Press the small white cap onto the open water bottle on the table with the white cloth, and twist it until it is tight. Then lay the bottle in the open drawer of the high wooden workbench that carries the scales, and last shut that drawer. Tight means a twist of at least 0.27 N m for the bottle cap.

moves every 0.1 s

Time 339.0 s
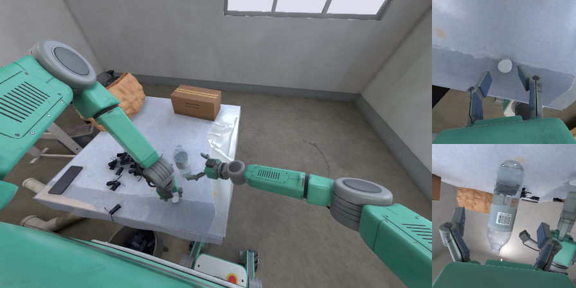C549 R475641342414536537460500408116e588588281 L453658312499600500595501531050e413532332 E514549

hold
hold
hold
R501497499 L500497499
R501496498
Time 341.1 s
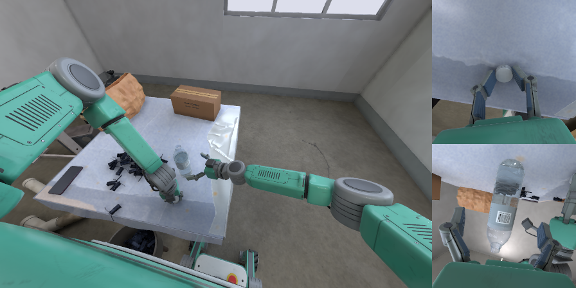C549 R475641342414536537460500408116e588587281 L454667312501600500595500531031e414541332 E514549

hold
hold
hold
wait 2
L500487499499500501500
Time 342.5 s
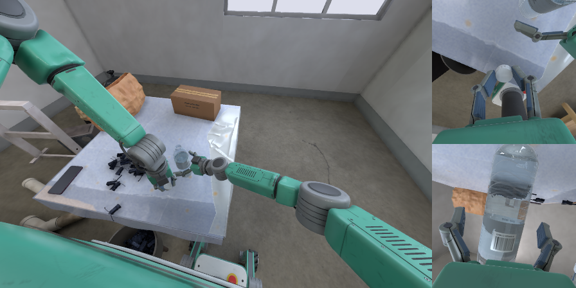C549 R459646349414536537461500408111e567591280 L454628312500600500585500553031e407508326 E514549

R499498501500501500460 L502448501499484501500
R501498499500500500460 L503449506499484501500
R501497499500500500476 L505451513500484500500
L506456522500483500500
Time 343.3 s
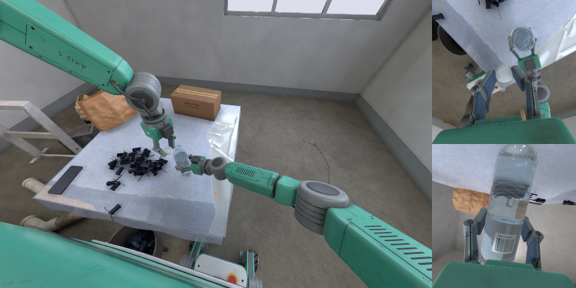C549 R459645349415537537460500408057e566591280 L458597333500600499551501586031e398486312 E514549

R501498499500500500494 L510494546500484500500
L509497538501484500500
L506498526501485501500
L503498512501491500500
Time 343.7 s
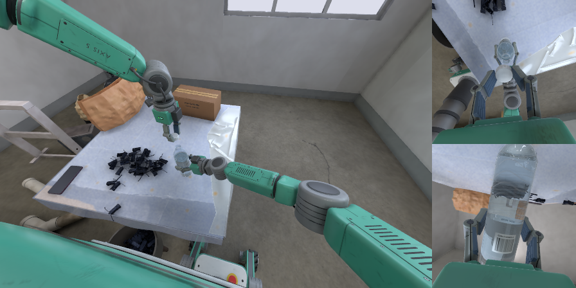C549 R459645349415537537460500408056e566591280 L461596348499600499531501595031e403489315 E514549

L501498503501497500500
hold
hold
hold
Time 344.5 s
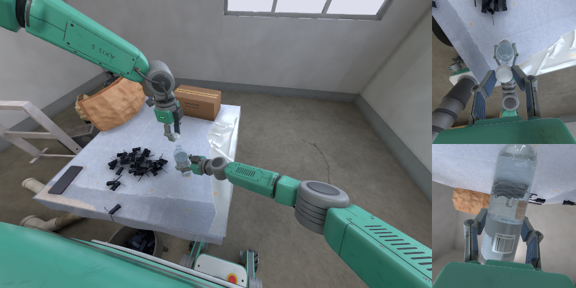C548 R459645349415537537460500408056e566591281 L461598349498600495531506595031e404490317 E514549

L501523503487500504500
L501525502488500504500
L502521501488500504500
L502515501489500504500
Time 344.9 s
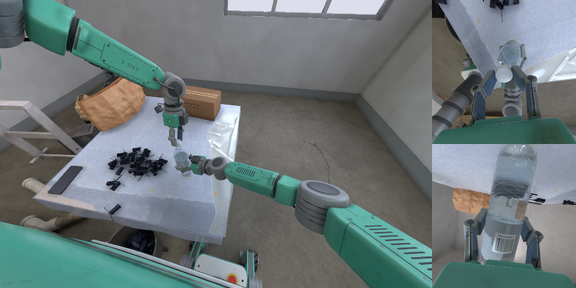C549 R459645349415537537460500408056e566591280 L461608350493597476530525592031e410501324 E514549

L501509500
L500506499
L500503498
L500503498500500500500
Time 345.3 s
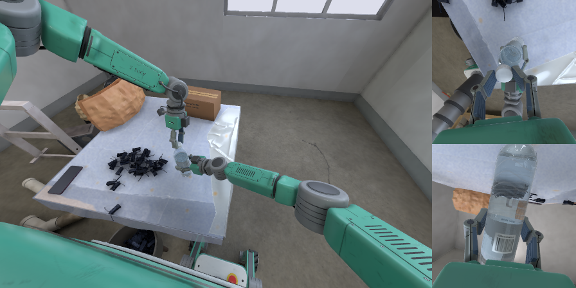C549 R459645349415537537460500408056e566591280 L461611350491596473529528591031e412505326 E514549

L500501498
L500500497
L499500495
L498500494502500500500
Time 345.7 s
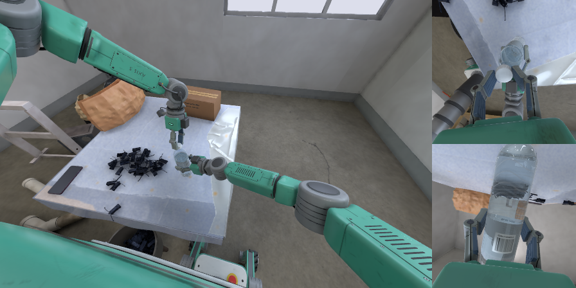C549 R459645349415537537460500408056e566591280 L461612349491596473529528591031e412505326 E514549

L498499495509500498500
L499499494515500495500
L499499495517500494500
L500499496516499494500
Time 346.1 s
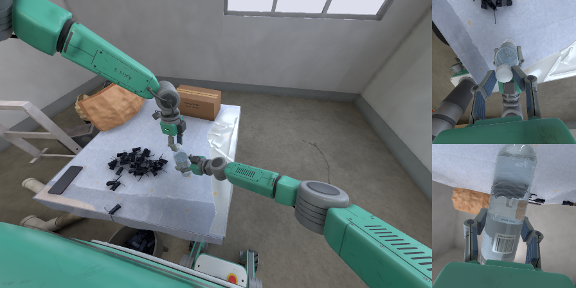C549 R459645349415537537461500408056e566591280 L460612348498600494531506595031e409499323 E514549

L501499499510497497500
L502499501504495499500
hold
L501498500
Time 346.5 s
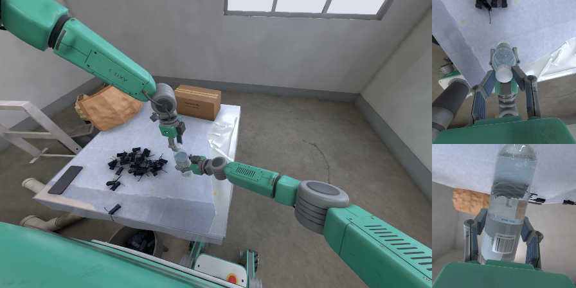C549 R459645349415537537460499408056e566591280 L460613348500600500526500597031e410495321 E514549

hold
hold
hold
L500501499
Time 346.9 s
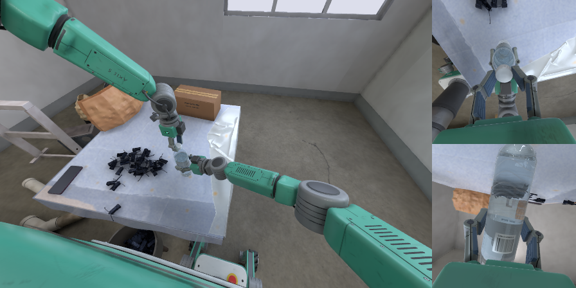C549 R459645349415537537460499408056e566591280 L461612348500600500526500597031e410495321 E514549

L500503499500503500500
L500504499500519500500
L500502499500537500500
R500498499 L500502499500546500500
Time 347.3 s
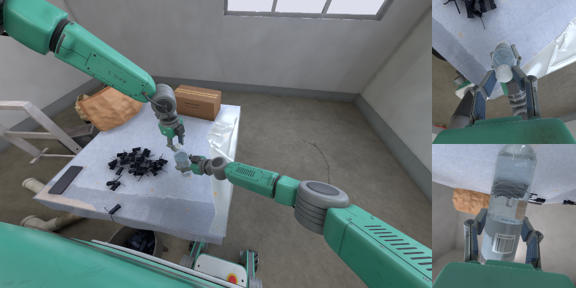C549 R459646349415537537460499408056e566591280 L460613349500600500558500582031e408497322 E514549

L500502499500548500500
L500501499500548500500
L500501499500549500500
L500502499500549501500
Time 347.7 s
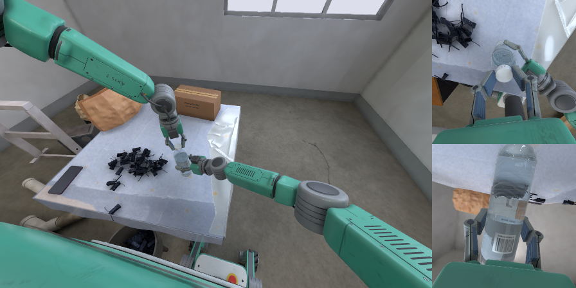C549 R459646349415537537460499408056e566591280 L460613349500600500597500526031e403501323 E514549

L500502499500549501500
L500501499500548500500
L500501499500548500500
L500502499500549500500
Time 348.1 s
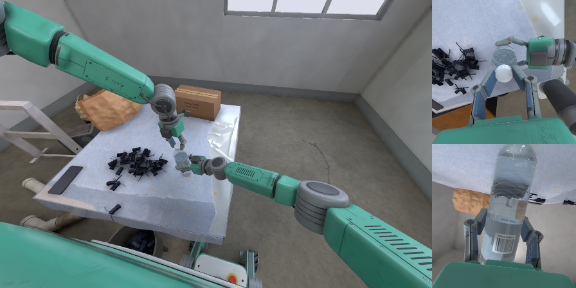C549 R459646349415537537460499408056e566591280 L461613348500600500591500458031e400505323 E514549

L500502499500549500500
L500501499500548501500
L500501499501549501500
L500501499501549500500
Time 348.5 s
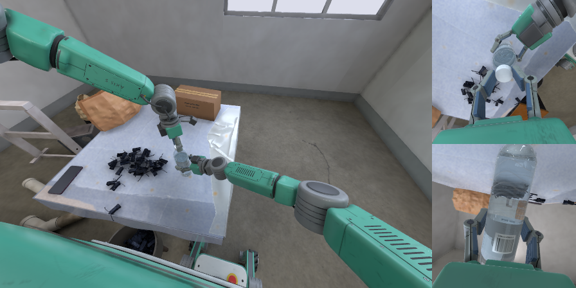C549 R459646349414536537460499408056e566591280 L461613348500600500542500409031e398507323 E514549

L500502499500548500500
L500502499500548500500
L500501499500548500500
L500501499501549500500
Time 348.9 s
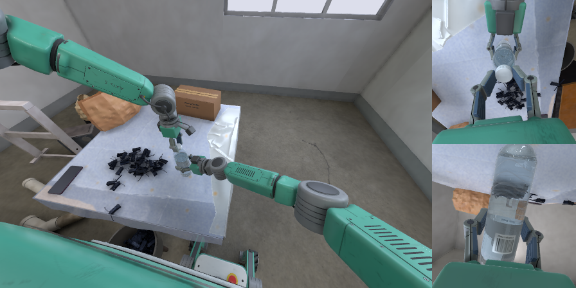C549 R459646349415537537460500408056e566591280 L461614348500600500475500403031e397510323 E514549

L500501499501549500500
L500501499500549501500
L500501499500548501500
L500502499500548500500
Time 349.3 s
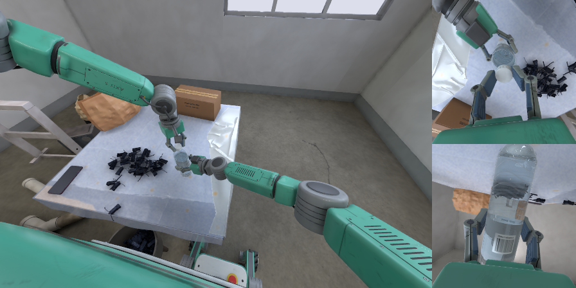C549 R459646349415537537460499408056e566591280 L461614348500600500424500435031e396511323 E514549

L500502499500548500500
L500501499500549500500
L500501499500543500500
L500501499501535500500
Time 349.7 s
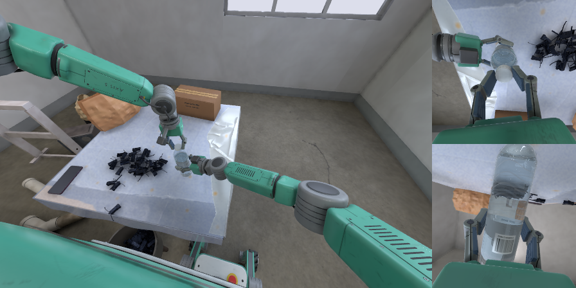C549 R459646349415537537460499408056e566591280 L461614348500600500400500502031e395513323 E514549

L500501499501526500500
L501502499500520500500
L500502499500515500500
L500502499500512500500
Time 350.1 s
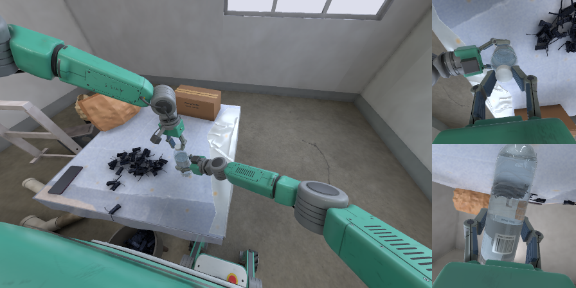C549 R459646349415537537460499408056e566591280 L461614349500600500404500528031e394513323 E514549

L500501499500509500500
L500502499500507501500
L500502499500505501500
L500502499500503500500
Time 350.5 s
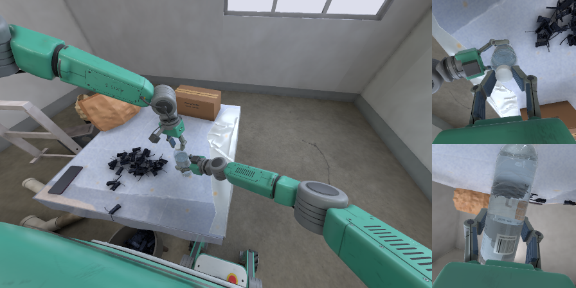C549 R459646349415536538460500409055e566591280 L461614349500600500407500536031e395513323 E514549

hold
hold
L500502499500504500500
L500502499500507500500
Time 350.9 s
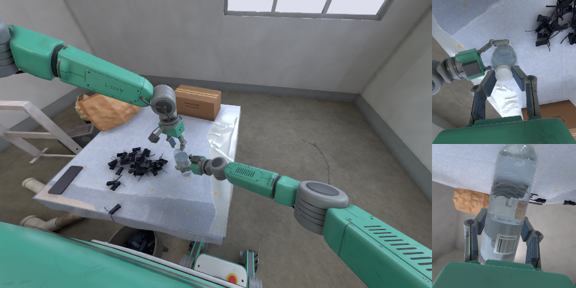C549 R459646349415536538459500409056e566591280 L461614349500600500408500539031e394513323 E514549

L500502499500506501500
hold
hold
hold
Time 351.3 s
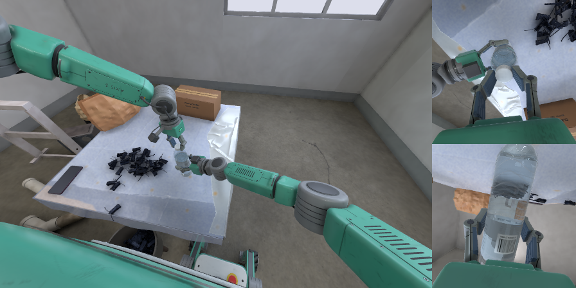C549 R459646349415537538459500409056e566591280 L461614349500600500409500541031e394513323 E514549

L500498499500500500500
hold
hold
hold
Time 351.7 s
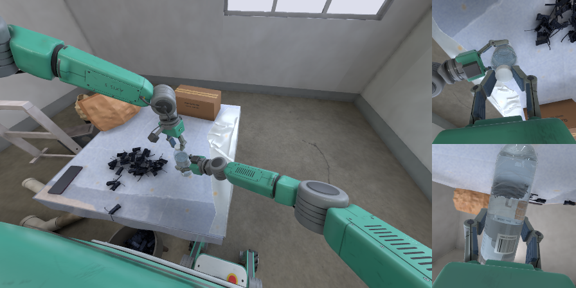C549 R459646349415537538460500409056e566591280 L461614348500600500408500540031e394513323 E514549

L501499499500501500515
hold
hold
hold
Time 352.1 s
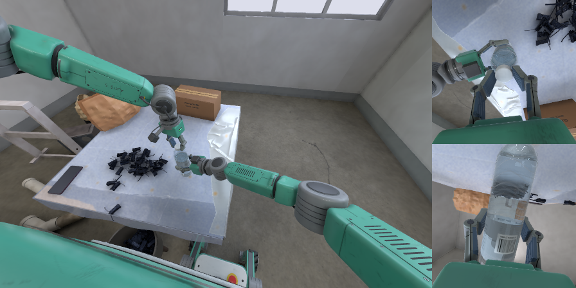C549 R459646349415537537460500408056e566591280 L461614349500600500409501541040e394514323 E514549

hold
hold
L501497499
L500491499501501500500
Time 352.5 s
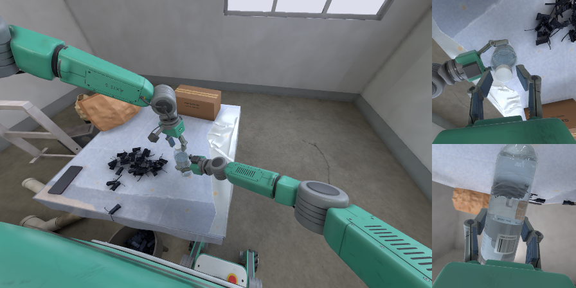C549 R459646349415536537460500408056e566591280 L461614349500600500409500541046e394514323 E514549

L500483499502502500500
L499476501507502498500
L498474505513501496500
L497474507517501494500
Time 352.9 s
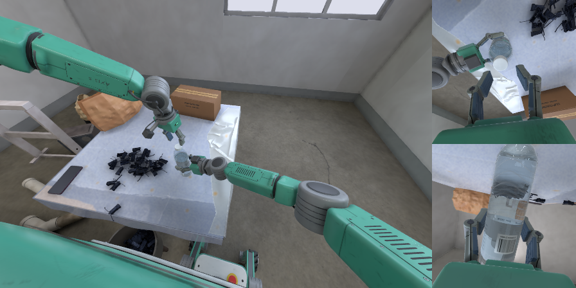C549 R459646349415536537460500408056e566591280 L460605350504599513410498543046e390509319 E514549

L498475508518502493500
L499476509518502493500
L500476509517502493500
R501489499 L502478508517502492500
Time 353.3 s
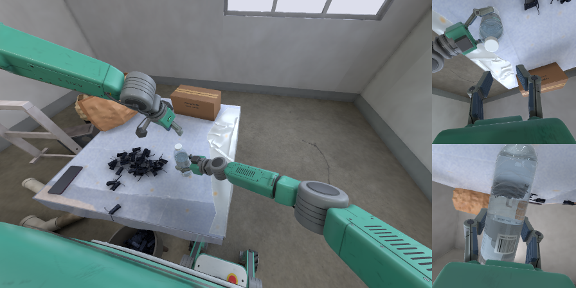C549 R459645349415537537460500408056e566591280 L459595354515592537411497545046e381506312 E514549

R502477499500499499500 L503479509517502492500
R513466498500495496500 L504480509517503491500
R530463497499492491500 L506481509516503490460
R544467496498492486500 L507484508515503490460
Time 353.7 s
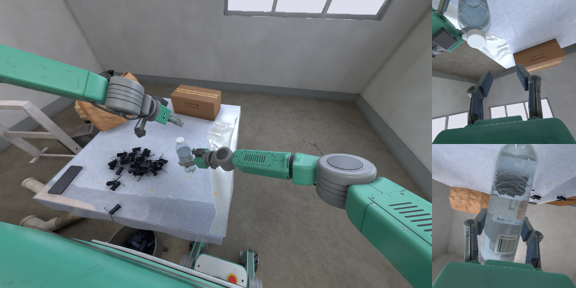C549 R465635348415542532465502406056e576575290 L461588358527579555412497547046e373510307 E514549

R550472495497493484500 L508485508515504490460
R552476495496495483500 L507487507515505489500
R553476495495497482500 L508488507515506488467
R552475495495498481500 L508490505514508489500
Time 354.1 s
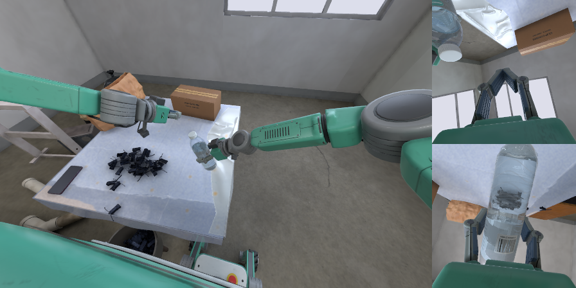C549 R488624346428566523473504404056e585541298 L464583362544558568416500554000e366518304 E514549

R552474496495498481500 L508492503514510489500
R551473495495498481500 L507494502513511490500
R551473495495499481500 L506496500511512491500
R550472496494500481500 L505497498509512493500
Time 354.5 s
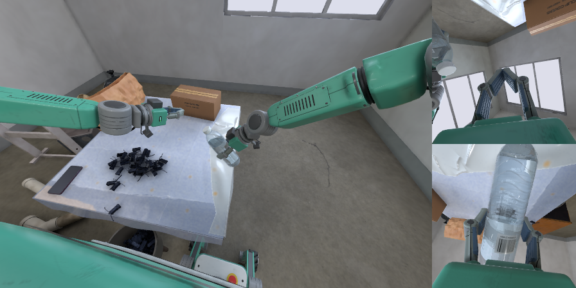C549 R510614345448584516476504403056e584512295 L467581363562539568426501567000e360528299 E514549

R550472496494500481500 L503498497506509495500
R550471496495499480500 L501498498504505497500
R550471496495499480500
R550471497494500481500
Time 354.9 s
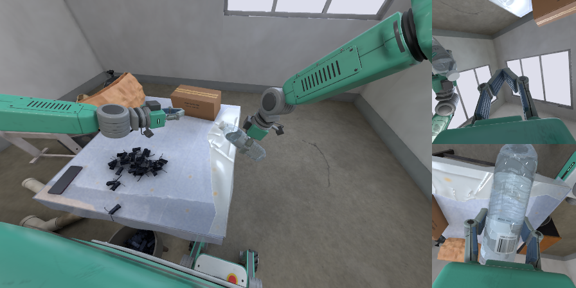C549 R528605344470595510477503403056e579493289 L467582363568534565431500572000e358532297 E514549

R551472497494500481500
R551471498495499481500
R550471498495500480500
R551471499495500480500
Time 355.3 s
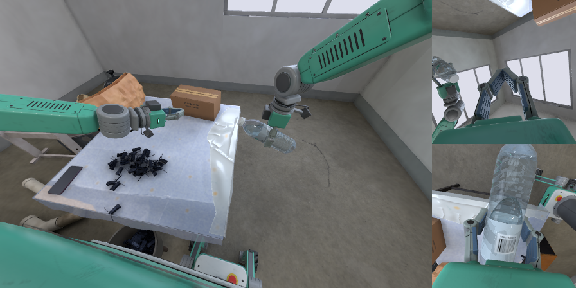C549 R551593343501600502477502403056e575483283 L467581363568534565430500572000e358532297 E514549

R551472499495500481500
R551472499495500481500
R552471499495500481500
R543475499495500484500
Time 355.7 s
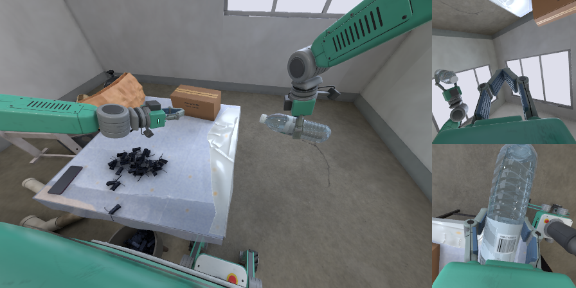C549 R572583343526596495477501403056e571478279 L467582363568534565430500572000e358532297 E514549

R532481499496500488500
R519488500498500492500
hold
R501496499
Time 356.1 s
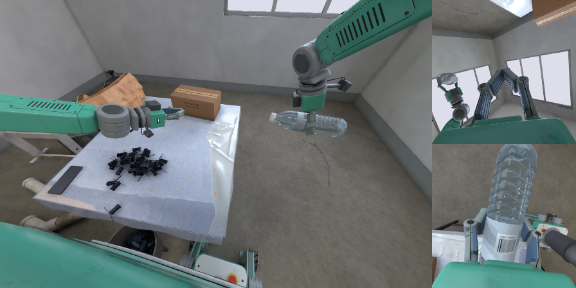C549 R579579343535593492477500403055e569478279 L467582363568534565430500572000e358532297 E514549

hold
hold
B495499499
B485498495
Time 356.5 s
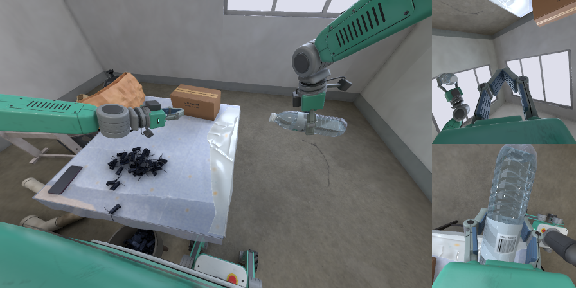C549 R579580343535593492477500403055e569478279 L467582363568534565430500572000e358532296 E514549

B470497491
B457496487
B447494484
B441494481
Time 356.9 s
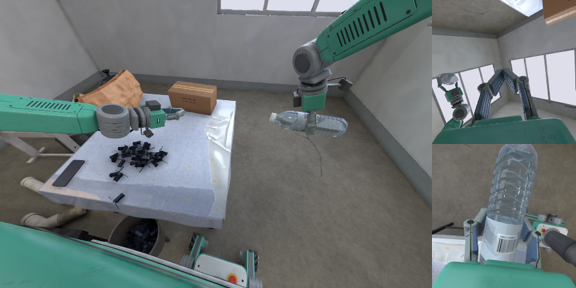C549 R579579343535593492477500403056e569478282 L467581363568534565431500572000e358532299 E514549

B437494480
B437494481
B442494482
B450495484
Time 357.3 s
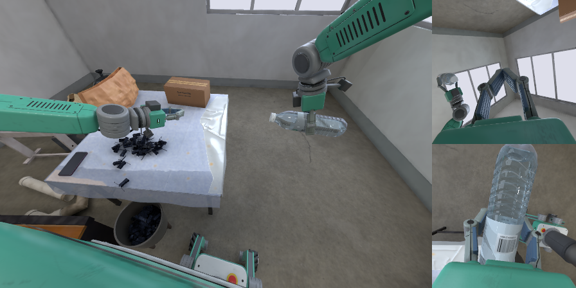C548 R579579344535593492477501403055e568478283 L467581363568534565430500572000e357532299 E514549

B462496488
B475497492
B488499496
B496498496
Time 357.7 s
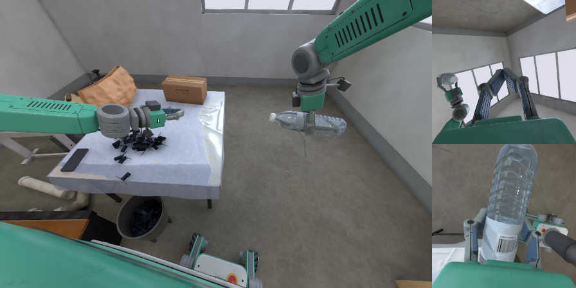C548 R578579344535593492477501403055e568478280 L467581364568534566430500572000e357532297 E514549

B498493491
B495487483
R504497496 B492481475
B489476468
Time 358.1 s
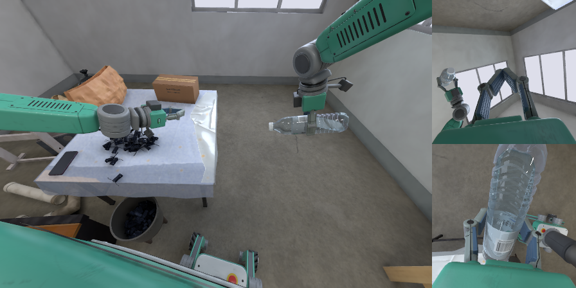C549 R580579343535593492477500403056e569478280 L468582363568534565431500572000e358532296 E514549

B486471461
B483467454
B481463447
B479459442
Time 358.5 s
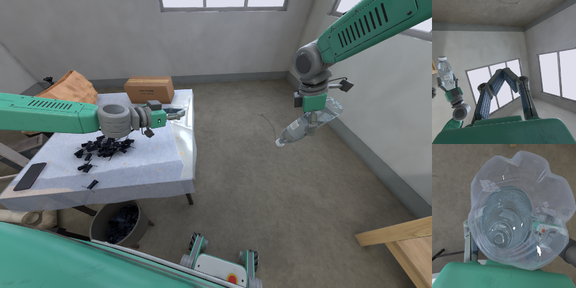C549 R580579343535593492477500403056e567478281 L468581363568534565431500572000e356532295 E514549

B476455436
B474451430
B472449426
B471446423
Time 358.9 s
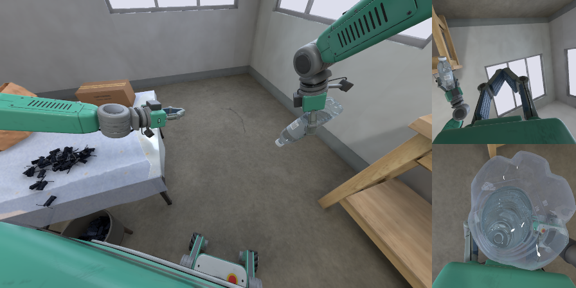C549 R580579343535593492477500403056e570478278 L468582363568534565431500572000e359532297 E514549

B469443419
B468442417
B468441416
B467440414
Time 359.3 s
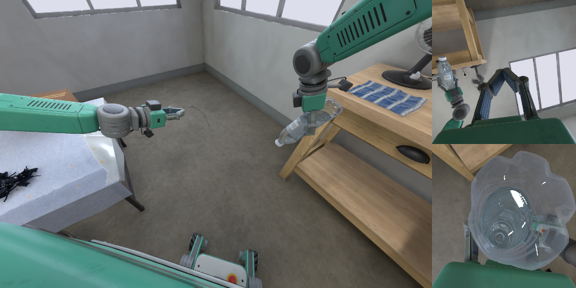C549 R579580343535593492477500403056e569478278 L468581363568534565431500572000e358532297 E514549

B467440414
B466440413
B467441414
B468442417
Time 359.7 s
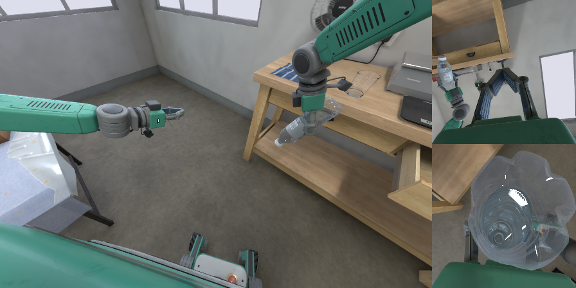C549 R579580343535593492477500403056e568478279 L467582363568534565431500572000e357532297 E514549

B469443419
B470445422
B472448425
B474451429
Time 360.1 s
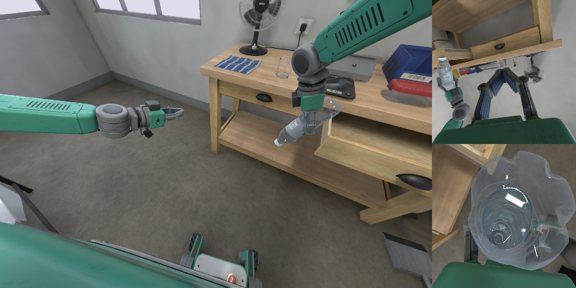C549 R578580343535593492477500403056e567478279 L467581363568534565430500572000e357532297 E514549

B476454434
B478457440
B480461445
B482465451
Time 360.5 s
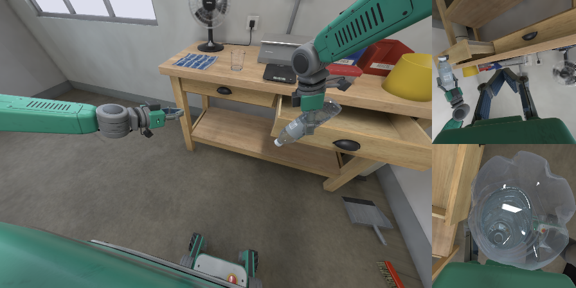C549 R578580343535593492477500403056e567478279 L467581363567534565430500572000e357532297 E514549

B485470458
B488475465
B490481472
B493486479
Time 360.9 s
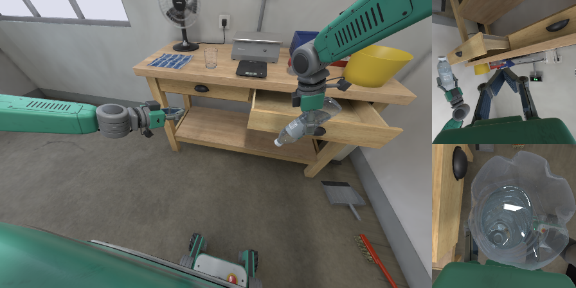C549 R578580344535593492477500403056e566478280 L466581363567534566430500572000e355532296 E514549

B496491487
hold
hold
hold
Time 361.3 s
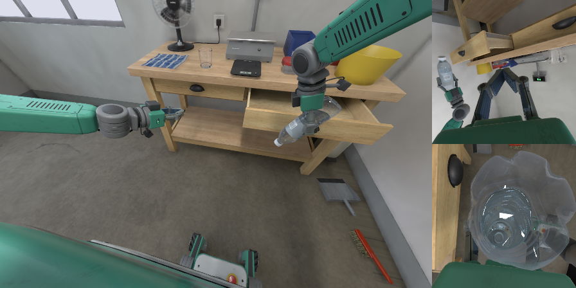C549 R578580344535593492477500403056e567478279 L467582363567534565430500572000e357532297 E514549

hold
hold
hold
hold
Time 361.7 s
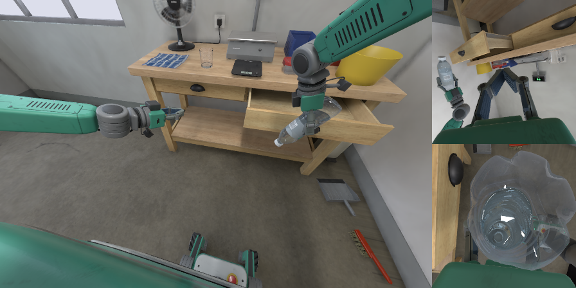C549 R579579343535593492477500403056e568478279 L467582363568534565430500572000e358532297 E514549

R500497499501500504500
R497497499502500509500
R495498499503500513500
R495498498504500516500
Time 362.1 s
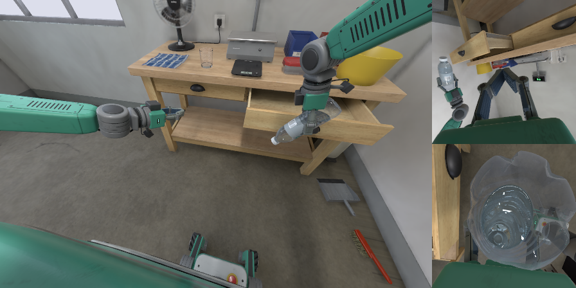C549 R577580344522597495477500403056e574477278 L467582363568534565430500572000e358532297 E514549

R494498499505500518500
R494497499505501518500
R493497499504500518500
R493497499504500518500
